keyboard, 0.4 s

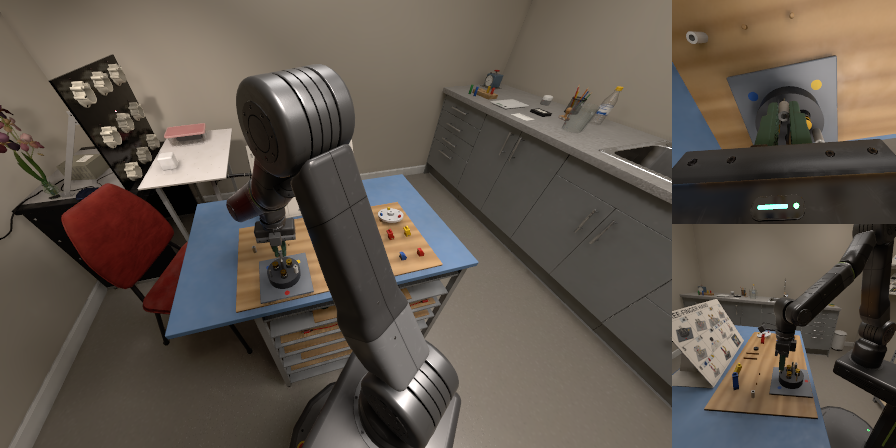R -175 591 502, -1 100 0, 99 1 15, 12. Base. Head 31 43. Camera 675, 0 68 73, 100 0 0

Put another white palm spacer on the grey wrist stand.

> f9 x12
